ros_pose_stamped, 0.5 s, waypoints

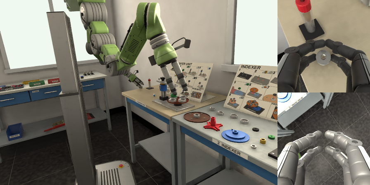R 316 -695 299, 29 -22 -93, -36 -93 10, 4, tips 18 -10 147, 18 10 147, -18 10 147, -18 -10 147. L 467 484 48, 68 -18 -71, -26 -97 0, 0, tips 19 9 142, 18 -4 140, -18 -21 146, -18 21 146. Base. Camera 63 -1243 455, 20 94 -26, 97 -23 -8
right_pose: {position: {x: 0.3161, y: -0.6953, z: 0.2994}, orientation: {x: 0.967, y: -0.174, z: 0.164, w: 0.082}}
right_gripper: {position: 0.0042}
right_thumb: {thumb_x: 0.0184, thumb_y: -0.0099, thumb_z: 0.1467}
right_index: {index_x: 0.0184, index_y: 0.0103, index_z: 0.1470}
right_middle: {middle_x: -0.0184, middle_y: 0.0103, middle_z: 0.1470}
right_ring: {ring_x: -0.0184, ring_y: -0.0099, ring_z: 0.1469}
left_pose: {position: {x: 0.4665, y: 0.4839, z: 0.0477}, orientation: {x: 0.916, y: -0.121, z: 0.379, w: 0.048}}
left_gripper: {position: 0.0000}
left_thumb: {thumb_x: 0.0187, thumb_y: 0.0090, thumb_z: 0.1423}
left_index: {index_x: 0.0184, index_y: -0.0039, index_z: 0.1404}
left_middle: {middle_x: -0.0184, middle_y: -0.0213, middle_z: 0.1459}
left_ring: {ring_x: -0.0184, ring_y: 0.0206, ring_z: 0.1459}
base: {forward: 0.0000, left: 0.0000, turn_left: 0.000}

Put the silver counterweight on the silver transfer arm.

right_pose: {position: {x: 0.3157, y: -0.6957, z: 0.2992}, orientation: {x: 0.967, y: -0.175, z: 0.164, w: 0.082}}
right_gripper: {position: 0.0040}
right_thumb: {thumb_x: 0.0184, thumb_y: -0.0101, thumb_z: 0.1465}
right_index: {index_x: 0.0184, index_y: 0.0099, index_z: 0.1464}
right_middle: {middle_x: -0.0184, middle_y: 0.0099, middle_z: 0.1464}
right_ring: {ring_x: -0.0184, ring_y: -0.0098, ring_z: 0.1470}
left_pose: {position: {x: 0.4658, y: 0.4834, z: 0.0810}, orientation: {x: 0.916, y: -0.121, z: 0.379, w: 0.049}}
left_thumb: {thumb_x: 0.0187, thumb_y: 0.0069, thumb_z: 0.1413}
left_index: {index_x: 0.0184, index_y: -0.0012, index_z: 0.1393}
left_middle: {middle_x: -0.0184, middle_y: 0.0004, middle_z: 0.1378}
left_ring: {ring_x: -0.0184, ring_y: -0.0003, ring_z: 0.1378}
base: {forward: -0.0001, left: -0.0002, turn_left: 0.000}
